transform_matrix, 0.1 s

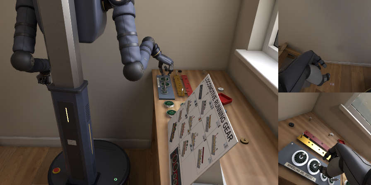R 254 -442 846, 0 -4 -100, 16 -99 4, 10, tips 15 29 124, 15 65 125, 6 44 75, -10 40 66, -21 40 59. L 204 317 706, 0 0 -100, -70 -72 0, 10, tips 15 -29 124, 15 -64 126, 6 -44 74, -10 -40 66, -22 -39 59. Base. Camera -1017 -492 1418, 86 14 -49, 17 -99 1
right matrix: 0.988 0.155 0.002 0.254 0.155 -0.987 -0.038 -0.442 -0.004 0.037 -0.999 0.846; gripper: 0.010; thumb: 0.015 0.029 0.124; index: 0.015 0.065 0.125; middle: 0.006 0.044 0.075; ring: -0.010 0.040 0.066; little: -0.021 0.040 0.059
left matrix: 0.717 -0.698 -0.001 0.204 -0.698 -0.717 -0.004 0.317 0.001 0.004 -1.000 0.706; gripper: 0.010; thumb: 0.015 -0.029 0.124; index: 0.015 -0.064 0.126; middle: 0.006 -0.044 0.074; ring: -0.010 -0.040 0.066; little: -0.022 -0.039 0.059
base: 0.000 0.000 0.000

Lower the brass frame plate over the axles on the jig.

right matrix: 0.988 0.156 -0.001 0.254 0.156 -0.987 -0.036 -0.441 -0.006 0.035 -0.999 0.857; index: 0.015 0.064 0.125
left matrix: 0.716 -0.698 -0.002 0.204 -0.698 -0.716 -0.003 0.317 0.001 0.003 -1.000 0.707; index: 0.015 -0.064 0.125; little: -0.021 -0.039 0.059
